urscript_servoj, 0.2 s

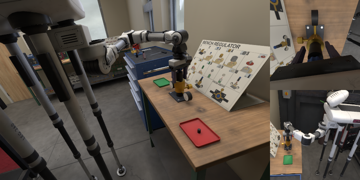R joints -56 100 89 119 -100 -86 -165, 661 -29 966, -1 1 -100, -98 -21 1, 68. Torso joints 664. Base. Camera 309 -633 1282, 12 88 -46, 96 -22 -17
servoj([-0.9770, 1.7526, 1.5546, 2.0795, -1.7407, -1.5049, -2.8750])
rq_move(98)
set_torso([0.664])
set_base([0.000, 0.000, 0.0000])

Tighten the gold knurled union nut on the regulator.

servoj([-0.9769, 1.7516, 1.5544, 2.0794, -1.7397, -1.5056, -2.8658])
rq_move(191)
set_base([0.000, 0.000, -0.0004])
